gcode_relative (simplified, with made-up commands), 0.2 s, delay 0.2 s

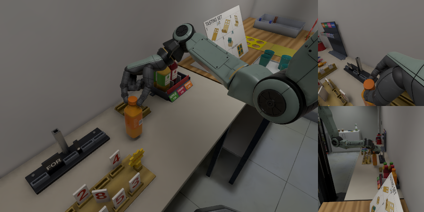R 535 138 187, -34 56 -75, 85 52 0, 12, tips 18 34 148, 22 77 150, 8 53 81, -13 49 73. Base. Camera 112 388 606, 56 -48 -68, -64 -77 2

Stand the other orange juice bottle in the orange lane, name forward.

G91 G1 X3.7 Y-21.1 Z6.9 A-0.1 B0.0 C-8.5 S0.0
M100 (ring) 0.0 0.8 -1.4
